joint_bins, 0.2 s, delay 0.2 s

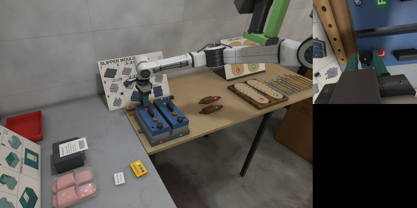R joints -23 72 -88 54 74 -81 162, 802 472 81, 0 0 -100, -99 -11 0, 40. Torso joints 490. Base. Camera -56 762 717, 75 -32 -58, -39 -92 1

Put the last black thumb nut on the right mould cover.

128 128 128 129 128 128 129 108 128 128 128 128
